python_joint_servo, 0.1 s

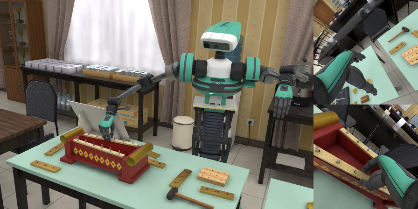R joints -15 63 16 80 73 -47 -8, 420 -596 146, 0 7 -100, 98 -20 -2, 19, tips 16 27 125, 24 60 126, 7 61 125, -10 43 56, -22 42 51. L joints 43 82 -22 123 80 -74 24, 437 300 414, -1 0 -100, -97 24 1, 96, tips 15 12 123, 21 -106 124, 4 -106 125, -13 -107 122, -28 -104 102. Torso joints 324. Base. Camera 1902 -36 867, -94 -18 -30, -20 98 4
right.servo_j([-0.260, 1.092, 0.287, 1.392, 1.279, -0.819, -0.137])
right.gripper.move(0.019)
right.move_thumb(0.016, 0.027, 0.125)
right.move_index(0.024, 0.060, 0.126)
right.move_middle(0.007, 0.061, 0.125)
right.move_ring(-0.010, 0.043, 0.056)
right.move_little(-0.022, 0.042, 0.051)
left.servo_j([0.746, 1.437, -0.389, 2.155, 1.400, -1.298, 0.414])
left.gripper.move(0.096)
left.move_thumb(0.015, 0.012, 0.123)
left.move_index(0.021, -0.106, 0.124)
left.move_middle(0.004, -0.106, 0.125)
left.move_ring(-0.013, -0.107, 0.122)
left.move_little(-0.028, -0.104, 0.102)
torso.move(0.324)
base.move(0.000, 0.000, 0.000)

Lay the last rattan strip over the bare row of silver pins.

right.servo_j([-0.258, 1.091, 0.285, 1.390, 1.278, -0.818, -0.138])
right.gripper.move(0.004)
right.move_thumb(0.019, 0.048, 0.119)
right.move_index(0.022, 0.048, 0.122)
right.move_middle(0.006, 0.055, 0.123)
